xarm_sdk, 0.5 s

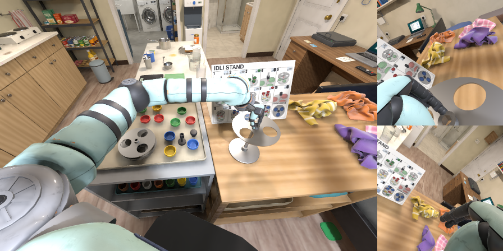R 393 -368 529, 0 0 -100, 100 0 0, 81, tips 13 -10 103, 18 89 104, 3 89 105. L 520 -70 180, -16 -30 -94, -87 49 -1, 9, tips 13 -23 104, 13 -52 106, 6 -38 53. Base. Head 22 45. Camera 101 29 576, 61 26 -75, 37 -93 -2
right.set_servo_cartesian([393.0, -367.6, 529.3, 180.0, -0.1, 90.0])
right.set_gripper_position(850)
right.move_thumb(12.6, -10.3, 103.3)
right.move_index(17.8, 89.0, 104.3)
right.move_middle(3.4, 89.5, 105.3)
left.set_servo_cartesian([519.6, -70.2, 180.4, -179.5, -19.6, -119.7])
left.set_gripper_position(96)
left.move_thumb(12.9, -23.2, 104.1)
left.move_index(13.3, -52.0, 105.6)
left.move_middle(5.6, -37.8, 52.5)
base.move(0.0, 0.0, 0.0)
head.move(21.7, 44.8)

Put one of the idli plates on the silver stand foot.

right.set_servo_cartesian([392.8, -367.5, 529.4, 180.0, -0.1, 90.0])
left.set_servo_cartesian([520.1, -70.2, 167.6, -179.3, -19.4, -119.9])
left.set_gripper_position(0)
left.move_thumb(15.9, -41.2, 98.1)
left.move_index(16.2, -34.4, 99.1)
base.move(0.1, 0.0, 0.0)
